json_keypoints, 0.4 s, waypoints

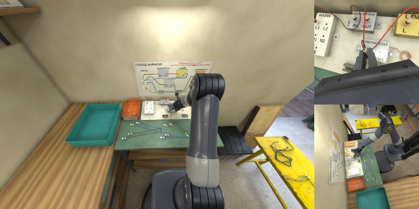R 646 33 66, 52 27 -81, 45 -89 -1, 10. Base. Head 0 45. Camera 23 153 728, 71 0 -71, 0 -100 0
{"arm": {"points": [583.5, 0.2, 163.2, 639.1, 46.1, 66.1, 652.7, 19.3, 65.9]}, "base": [0.0, 0.0, 0.000], "head": [0.000, 0.786]}

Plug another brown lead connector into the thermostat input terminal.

{"arm": {"points": [591.4, 9.3, 162.0, 640.2, 60.3, 64.4, 652.7, 44.3, 64.4]}, "base": [0.0, 0.1, 0.000], "head": [-0.003, 0.786]}
